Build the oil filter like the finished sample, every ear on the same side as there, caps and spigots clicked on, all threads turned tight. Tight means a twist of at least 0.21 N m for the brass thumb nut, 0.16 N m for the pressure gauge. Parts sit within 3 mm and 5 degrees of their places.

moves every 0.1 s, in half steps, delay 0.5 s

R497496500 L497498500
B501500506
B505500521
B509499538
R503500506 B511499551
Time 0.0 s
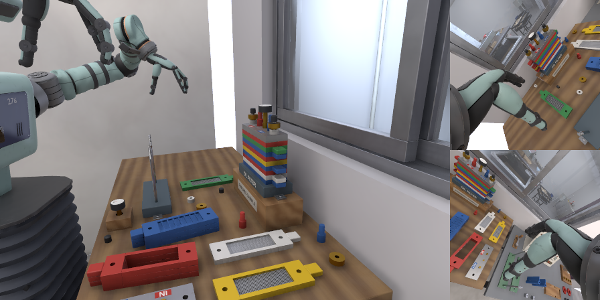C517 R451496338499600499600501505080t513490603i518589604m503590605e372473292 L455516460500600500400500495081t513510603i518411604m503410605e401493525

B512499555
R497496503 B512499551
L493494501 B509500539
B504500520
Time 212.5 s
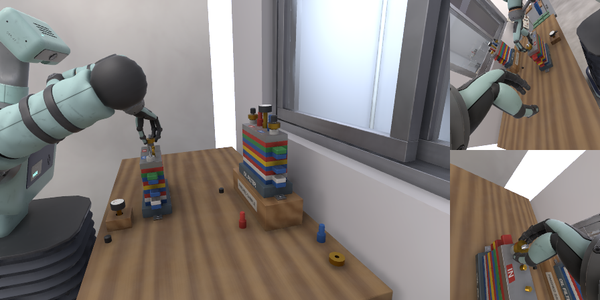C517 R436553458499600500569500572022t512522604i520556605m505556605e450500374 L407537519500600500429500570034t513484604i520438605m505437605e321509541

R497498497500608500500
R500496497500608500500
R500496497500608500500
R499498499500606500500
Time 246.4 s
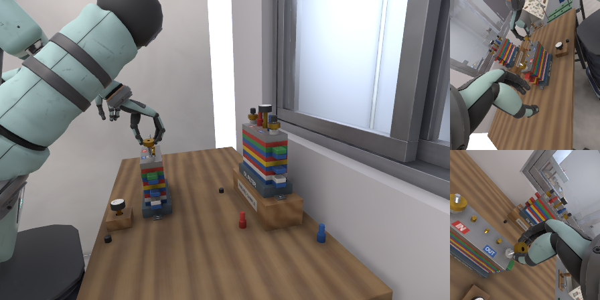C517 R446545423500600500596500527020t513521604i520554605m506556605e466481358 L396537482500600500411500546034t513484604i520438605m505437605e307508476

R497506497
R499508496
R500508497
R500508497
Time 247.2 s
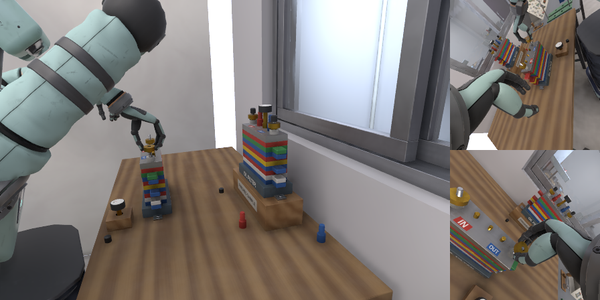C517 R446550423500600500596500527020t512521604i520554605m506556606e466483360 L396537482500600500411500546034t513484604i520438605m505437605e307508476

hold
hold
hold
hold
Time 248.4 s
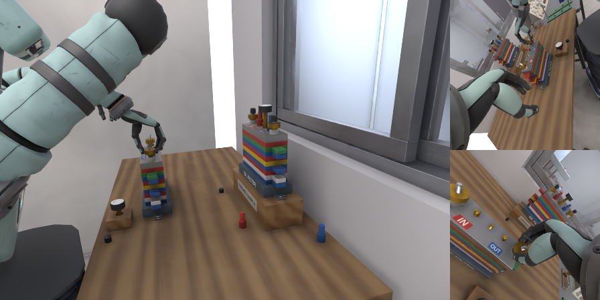C517 R446551423501600500598500521020t513521604i520554605m505556605e465483362 L396537482500600500411500546034t513484604i520438605m505437605e307508476

R501496493500606500500
R501496493501606499500e500534531
R499496493501604499500
R499496493500604500500t500519494
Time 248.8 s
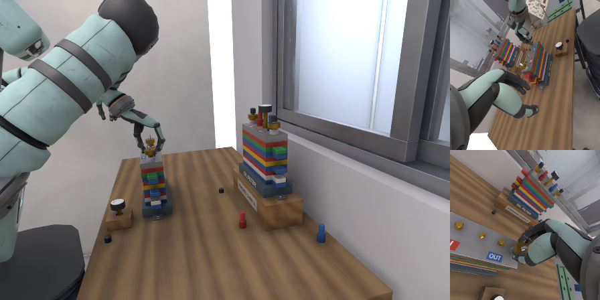C517 R447551423500600500596500472020t513521604i520554605m505555605e458484370 L396537482500600500411500546034t513484604i520438605m505437605e307508476

R499496493501604501500e534540503
R499498493501606501500
R497496494500606500500
R497496494500606500500
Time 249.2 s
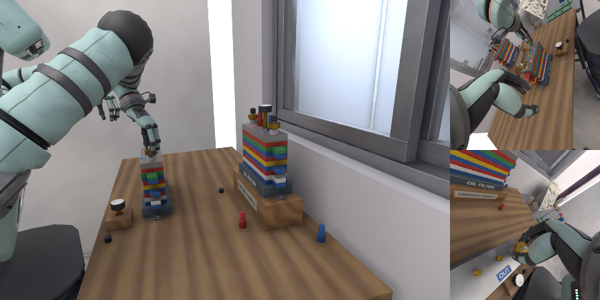C517 R447551423500600500546500411020t513521604i519554605m505555605e458490377 L396537482500600500411500546034t513484604i520438605m505437605e307508476

R497498494500606500500
R494498494500606500500
R494498494500606500500e559572441
R496496496500608500500e551566435
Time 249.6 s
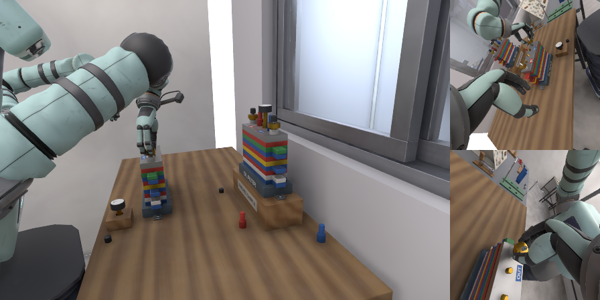C517 R447551422499600500468500405020t513521604i519554605m505555605e469501374 L396537482500600500411500546034t513484604i520438605m505437605e307508476

R496496499500608500500
R496498499501608501500
R496498499501606501500
R496496499500606503500
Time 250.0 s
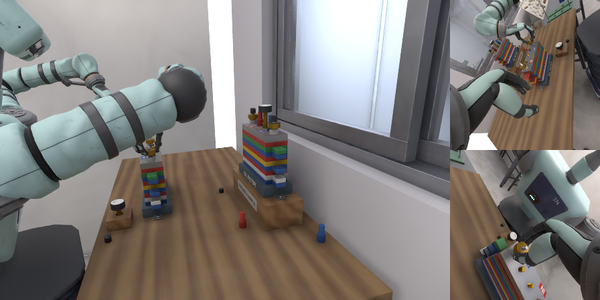C517 R446551422500600500410500457020t512521604i519553605m505555605e484517363 L396537482500600500411500546034t513484604i520438605m505437605e307508476

R497496500500602503500
R499496499501582501500
R497496497500558500500
R496498499499546499500e500570528
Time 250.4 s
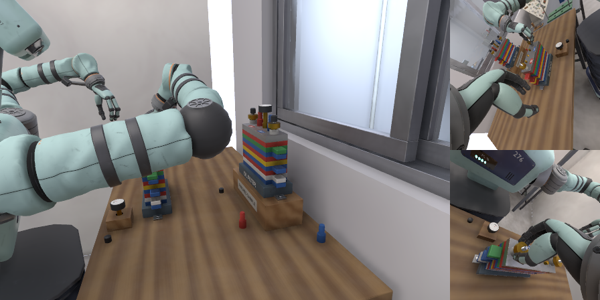C517 R446551422501600500407500536020t512521604i519553605m505556605e491525348 L396537482500600500411500546034t513484604i520438605m505437605e307508476

R499498499499544499500e490642564
R501498499500550500500e473640572
R501498499500554500500e463602568
R500498497500544500500t501511497i500496499m500494498e469562548
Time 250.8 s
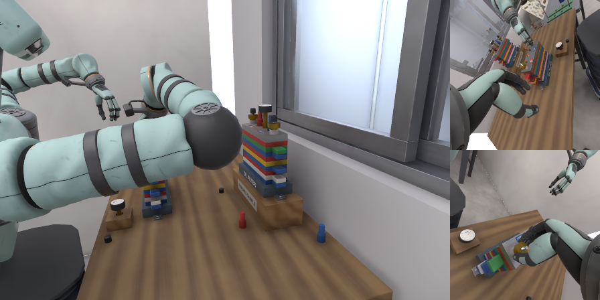C517 R445551422500600501450500587020t511522604i519553605m505556605e493523340 L396537482500600500411500546034t513484604i520438605m505437605e307508476

R503498497499518501500t499501500i500499500m500499500
R504498496499494501500t499499500i500501500m500501500
R503500494500480500500t499499500i499501500m500501500
R503500494499458499500t499498500i499502500m500502500
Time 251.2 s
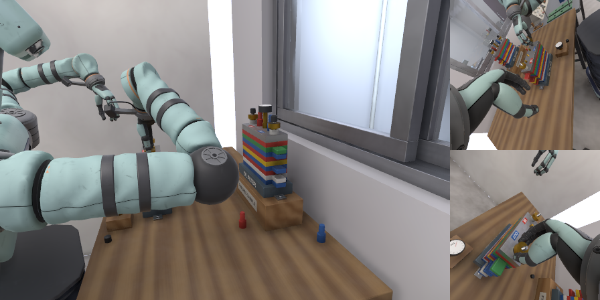C517 R445551423501600500484500599020t512522604i519553605m505556605e488549354 L396537482500600500411500546034t513484604i520438605m505437605e307508476

R501498496499424499500t499497500i499502500m500502500
R500498497500400500500t500493500i500508500m500507500
R499498499500392500500t501495500i500508499m500507500e496492516
R499498499500392500500i501506499m500504500
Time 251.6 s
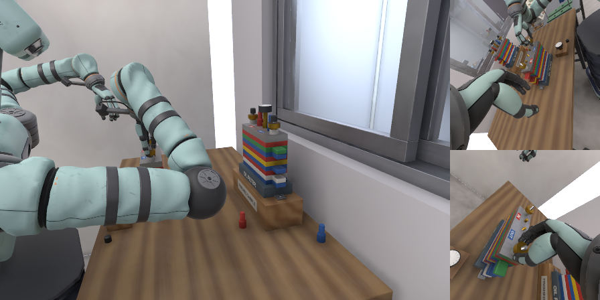C517 R446551423499600500493500600023t512520604i520555605m505558605e486554356 L395537482500600500411500546034t513484604i520438605m505437605e307508476

R499496499500392500500t501499500i501502500
R500496497500392500500t501500500m500499500
R500496497501392499500i500499500
R500496497501392499500i500499500e482410544
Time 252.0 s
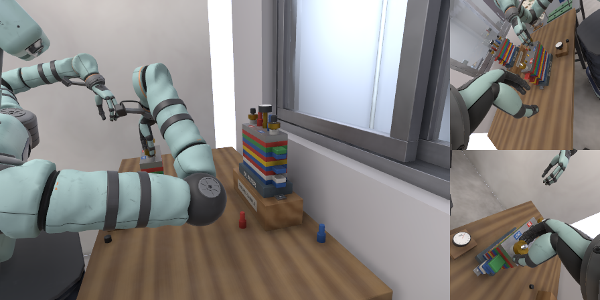C517 R446552422500600499438501579034t511516604i519562606m505563605e486554357 L396537482500600500411500546034t513484604i520438605m505437605e307508476

R500496497500392500500
R497498497500392500500
R497496497503390500500
R500496497503390500500e431370535
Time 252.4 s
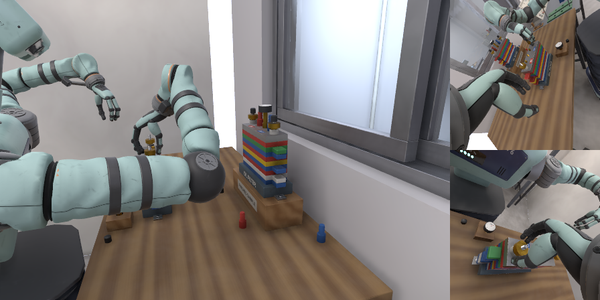C517 R446552422500600499400500508038t512514604i520565605m505565605e485540364 L396537482500600500411500546034t513484604i520438605m505437605e307508476

R500496497501392499500
R501496496501392499500
R500498497500390500500
R499498496500390500500
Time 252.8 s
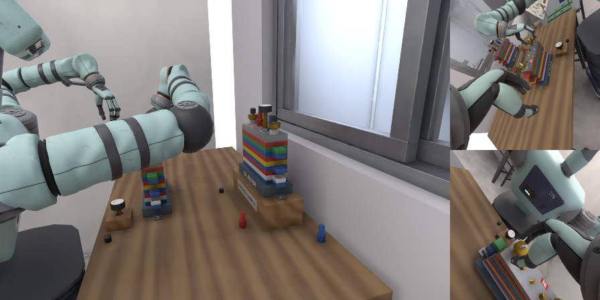C517 R446552423500600499427500432038t512514604i520565605m505565605e477516373 L396537482500600500411500546034t513484604i520438605m505437605e307508476

R499496496501392499500
R500496497501392499500
R500496497500392500500
R499498496500392500500
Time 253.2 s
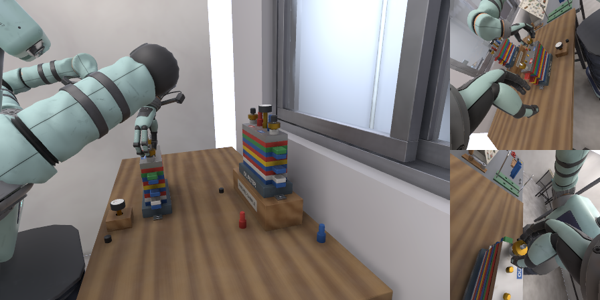C517 R446552423500600500500500400038t512514604i520565605m505565605e461495378 L395537482500600500411500546034t513484604i520438605m505437605e307508476

R497498497500394500500
R499496499500394500500
R500496497500394500500e552504442
R499498496500394500500
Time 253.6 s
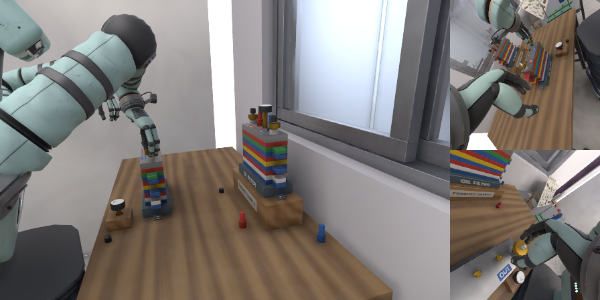C517 R446552423500600500574500432038t512514604i520565605m505565605e458486373 L396537482500600500411500546034t513484604i520438605m505437605e307508476

R500498497501394501500
R500498497501392501500
R500498497501392501500
R500496497500394500500
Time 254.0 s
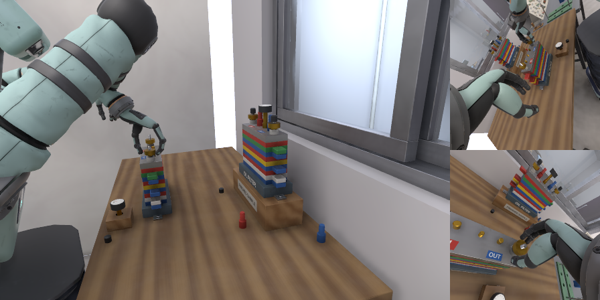C517 R446552423500600500600500508038t512514604i520565605m505565605e466483362 L396537482500600500411500546034t513484604i520438605m505437605e307508476

R500496497500394500500
R501498499500410503500t500505500i500495500m500495500
R503498500500442503500
R500496500501468501500t500505500i500495500m500495500
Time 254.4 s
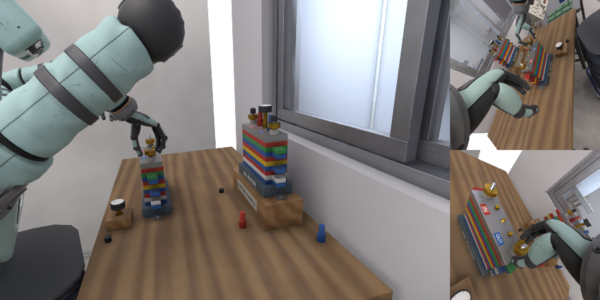C517 R446552422500600500561500579038t512514604i520565605m505565605e479490345 L396537482500600500411500546034t513484604i520438605m505437605e307508476

R499496499501482501500t500504500i500495500m500495500
R500498497499492501500t500504500i500495500m500495500
R500498497499498501500t500504500i500495500m500495500
Rt500501500i500499500m500499500
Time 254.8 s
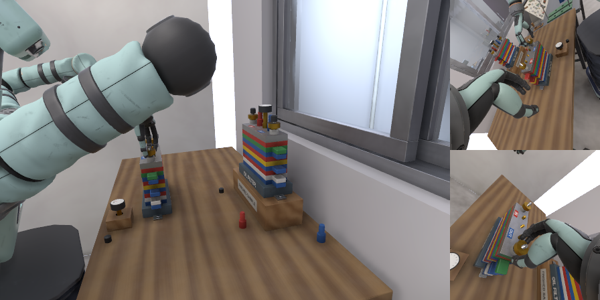C517 R446552422500600500494500600033t512516604i520562605m505562605e487500336 L396537482500600500411500546034t513484604i520438605m505437605e307508476

Rt500507498i499497499m500496498
Rt501515496i499494498m500493497
R499498496500506500500t502520494i499491497m500491496
R500498497500516500500t501518494
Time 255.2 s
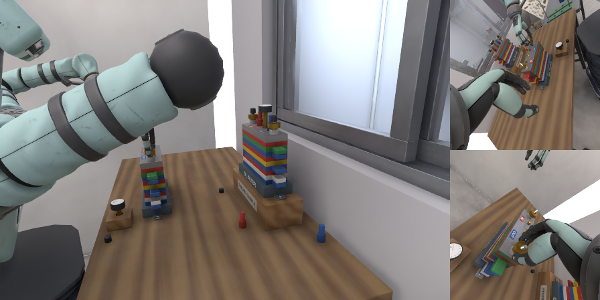C517 R446551423500600500482500598024t513520605i520557605m505557606e488502336 L396537482500600500411500546034t513484604i520438605m505437605e307508476

R500498497500528500500t501518494m500490496
R500498497501542499500i498491498
R499498496500564500500
R499498496499590501500
